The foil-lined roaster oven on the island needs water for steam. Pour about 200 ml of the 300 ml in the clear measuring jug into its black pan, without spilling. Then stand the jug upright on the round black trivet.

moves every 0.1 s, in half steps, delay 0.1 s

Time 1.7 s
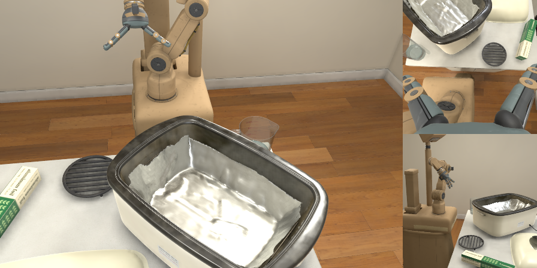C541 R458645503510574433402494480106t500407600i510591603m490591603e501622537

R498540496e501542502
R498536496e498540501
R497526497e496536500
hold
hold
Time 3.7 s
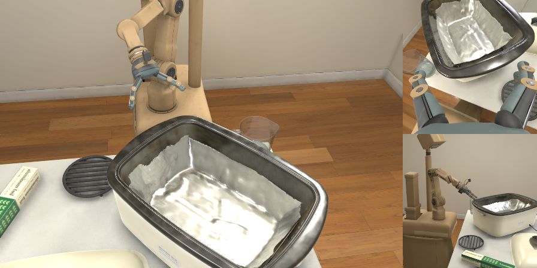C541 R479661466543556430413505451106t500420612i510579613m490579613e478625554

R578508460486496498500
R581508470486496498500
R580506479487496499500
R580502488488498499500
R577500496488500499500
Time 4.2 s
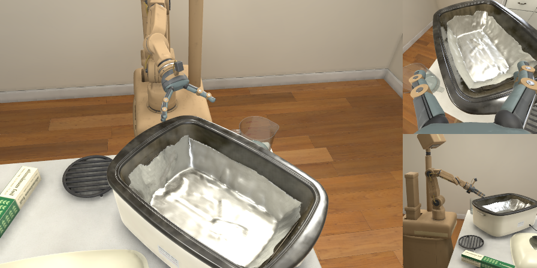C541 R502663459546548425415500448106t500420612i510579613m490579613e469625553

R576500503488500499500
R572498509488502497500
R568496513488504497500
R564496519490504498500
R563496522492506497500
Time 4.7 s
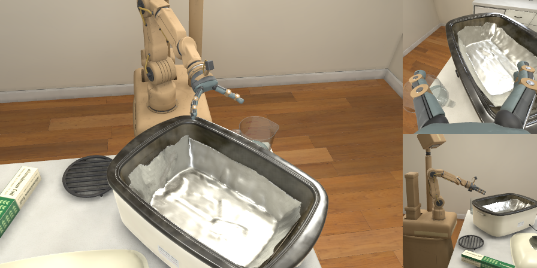C541 R523663463542538418412495452106t500420612i510579613m490579613e464624547

R560498526492508497500
R557500529494510496500
R555504534496514495500
R554512537496516495500
R552520542496518495500
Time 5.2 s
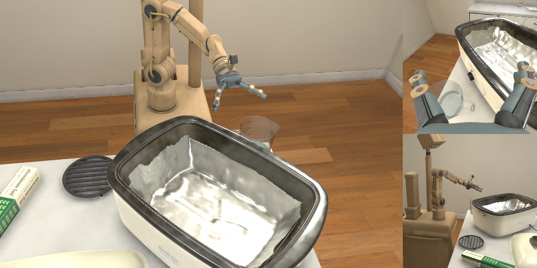C541 R538664471533533412407496463106t500420612i510579613m490579613e473623538

R553528549496522495500
R552540557496524495500
R549554564496526495500
R539564566496528495500
R529568564494526496500
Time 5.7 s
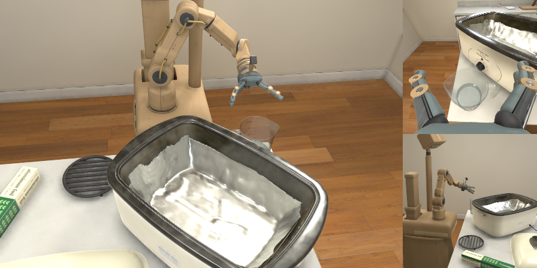C541 R552678490509527404400499490106t500420612i510579613m490579613e500631540

R518566555492522497500
R511560548493518499500
R503548536495512498500
R501536526497508497500
R499520512
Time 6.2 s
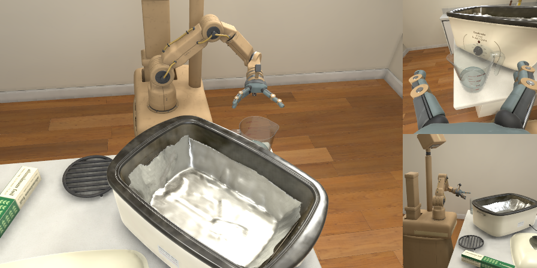C541 R554691502497521402400500503106t500420612i510579613m490579613e515645548

hold
hold
hold
hold
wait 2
R496498495
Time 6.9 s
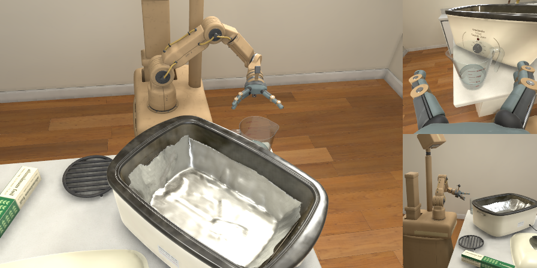C541 R554692502497521402400500503106t500420612i510579613m490579613e515645548

hold
hold
hold
R499518487498502501500t500506504i500495504m500495504
R497536475498504501500
R498550466501504502500t500506504i500494504m500494504
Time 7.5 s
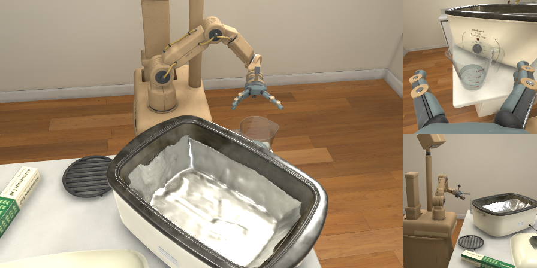C541 R554694500496520402400500504106t500423613i510577614m490577614e517648547

R497560460503504501500t500504503i500494504m500494504
R496562453502504499500i500496502m500496502
R495560450500504500500t500513506i500488505m500488505
R495548450t500503502i500497502m500497502
R494534452502500499500t500510505i500492504m500492504
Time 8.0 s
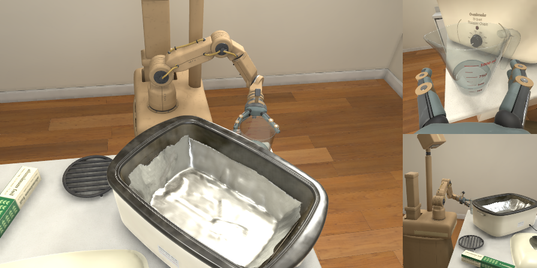C541 R553710488491520402400499509106t500433620i510567620m490567620e524658541

R493524461t500495497i500504498m500504498
R496516471t500495497i500504498m500504498
R497508484
hold
Rt500499500
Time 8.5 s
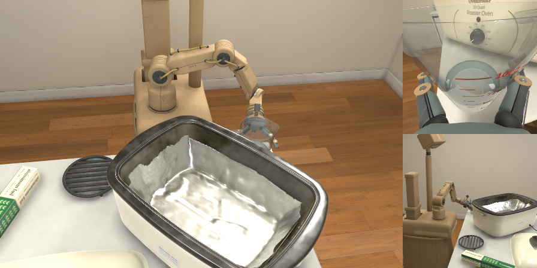C541 R553715480491521403400499509106t500429617i510570619m490570619e525661537

hold
Rt500506504i500498502m500498502
Rt500512504i500492504m500492504
Rt500513504i500488504m500488504
Rt500499499i500499500m500487502
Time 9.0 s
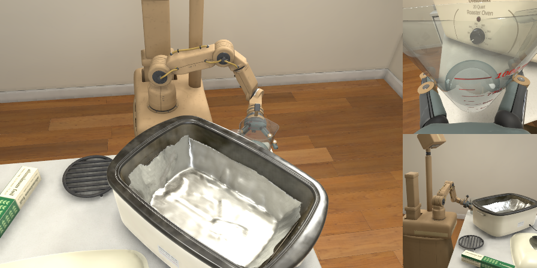C541 R553715481491521403400499509106t500437621i510566621m490564622e525661537

Rt500493497m500494501
Rt500504502i500496502m500493503
Rt500520507i500486505m500488505
Rt500529508i500479507m500481506
Ri500482505m500480505
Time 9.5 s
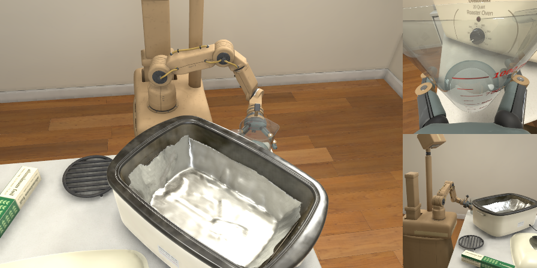C541 R553715481491521403400499509106t500438621i510563622m490560623e525661537

Rt500531507i500476506m500472502
Rt500530507
hold
hold
R497486497
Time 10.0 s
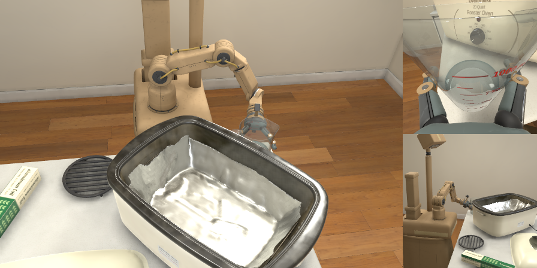C541 R553715481491520402400499509106t500437622i510562622m490559622e525661537

R497472497
R497460499500502500500
R496450500
R495440498501504502500
R493432494500506504500
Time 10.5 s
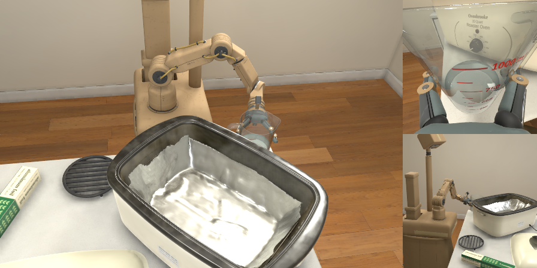C541 R552702480489521403401498511106t500438622i510562622m490560622e521652537

R490424492499510507500
R488416492499512507500
R487408491500514509500
R486402489499516512500
R485402487497516512500
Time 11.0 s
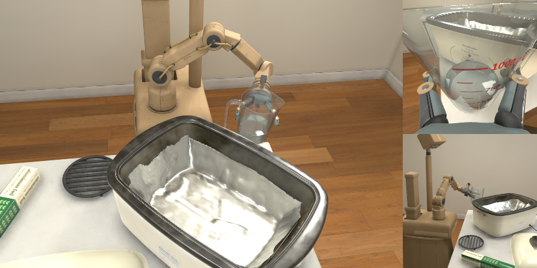C541 R549677478475520405403489523106t500438622i510562622m490560622e515644536

R483402488497516512500
R477404484499518513500i500478506m500472504
R467412475500518515500
R446436463499514518500
R428460453500512520500
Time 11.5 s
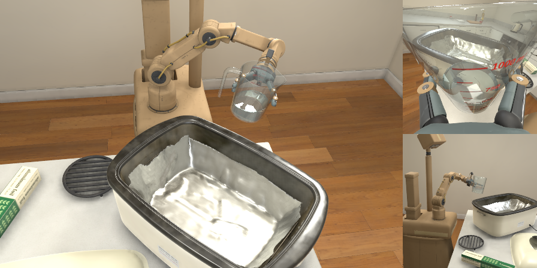C541 R539656471458516410411475537106t500438622i510562622m490560622e511640532

R419480447503512521500
R415494444505510520500
R415500444505508520500
R415500444505508520500
R415500444505508520500
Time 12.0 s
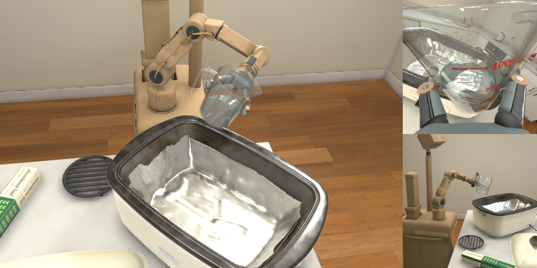C541 R518654457449511415420458543106t500438622i510562622m490560622e499632526

R416502446506510519500t500529506i500479505m500471503
R416502446506510519500
R417502448506508517500
R423502451504506518500
R429500455504506518500
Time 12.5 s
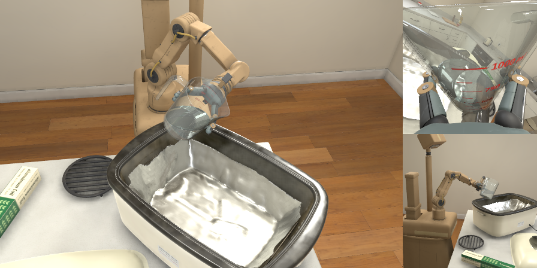C541 R495654443441505419432443546106t500437622i510562622m490559622e492630521

R438500460504506514500
R446502463505504511500
R454502470503504512500
R461502476502504510500
R469502481502502505500
